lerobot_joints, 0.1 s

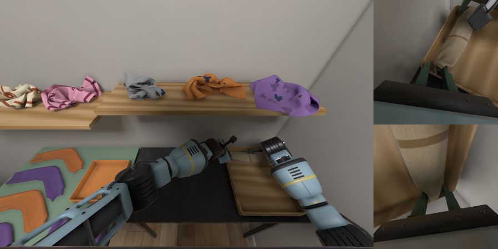R joints 43 30 -18 86 3 -83 -82, 565 -448 34, 37 -44 -82, 93 17 33, 40. L joints 76 -15 -78 44 45 -35 -18, 575 -226 49, 43 -57 -70, -90 -27 -33, 30. Torso joints 458. Base. Head 0 42. Camera 166 0 621, 74 0 -67, 0 -100 0
{"right_j1.pos": 42.8, "right_j2.pos": 30.0, "right_j3.pos": -17.7, "right_j4.pos": 86.0, "right_j5.pos": 3.0, "right_j6.pos": -83.5, "right_j7.pos": -82.4, "right_grip.pos": 36, "left_j1.pos": 76.2, "left_j2.pos": -15.1, "left_j3.pos": -78.0, "left_j4.pos": 43.8, "left_j5.pos": 45.2, "left_j6.pos": -35.0, "left_j7.pos": -17.8, "left_grip.pos": 27, "t1.pos": 457.6, "forward.pos": 0.0, "left.pos": 0.0, "turn_left.pos": 0.0, "pan.pos": 0.0, "tilt.pos": 42.0}

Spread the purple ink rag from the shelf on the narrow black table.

{"right_j1.pos": 42.7, "right_j2.pos": 30.3, "right_j3.pos": -17.5, "right_j4.pos": 88.6, "right_j5.pos": 3.2, "right_j6.pos": -85.9, "right_j7.pos": -82.4, "right_grip.pos": 36, "left_j1.pos": 76.2, "left_j2.pos": -12.8, "left_j3.pos": -77.9, "left_j4.pos": 48.8, "left_j5.pos": 43.3, "left_j6.pos": -37.3, "left_j7.pos": -15.0, "left_grip.pos": 27, "t1.pos": 457.7, "forward.pos": 0.0, "left.pos": 0.0, "turn_left.pos": 0.0, "pan.pos": 0.0, "tilt.pos": 42.0}
